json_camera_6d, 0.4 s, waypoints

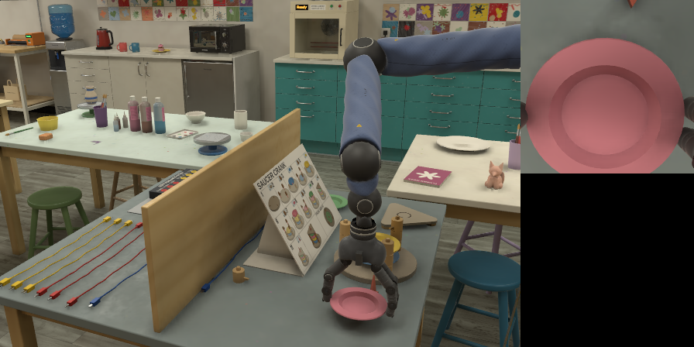R 243 310 1294, 2 94 33, 94 9 -32, 133, tips 0 -80 176, 15 75 178, -15 75 178. Base. Camera 786, -2 -94 -34
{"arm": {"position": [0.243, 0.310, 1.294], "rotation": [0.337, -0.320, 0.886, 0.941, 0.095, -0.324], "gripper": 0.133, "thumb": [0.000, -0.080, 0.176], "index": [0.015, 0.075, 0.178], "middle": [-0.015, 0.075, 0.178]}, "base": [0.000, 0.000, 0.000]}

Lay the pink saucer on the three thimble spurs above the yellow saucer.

{"arm": {"position": [0.279, 0.165, 1.357], "rotation": [0.210, -0.335, 0.919, 0.978, 0.050, -0.205], "gripper": 0.118, "thumb": [0.000, -0.069, 0.178], "index": [0.015, 0.066, 0.179], "middle": [-0.015, 0.066, 0.180]}, "base": [0.000, 0.000, 0.000]}
